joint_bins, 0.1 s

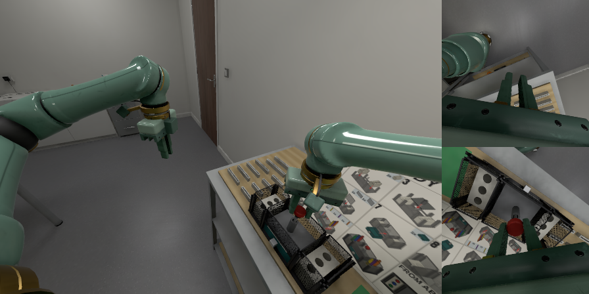R joints 112 23 -101 103 131 -99 105, 452 -67 165, 0 -1 -100, -5 100 -1, 28. L joints 113 66 -86 111 150 -132 15, 432 333 253, 0 0 -100, 98 18 0, 13. Torso joints 307. Base. Camera 160 35 521, 76 33 -56, 39 -92 0

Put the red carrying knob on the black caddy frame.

129 127 125 127 128 132 144 3 128 128 128 128 128 128 128 30 128 128 128 128
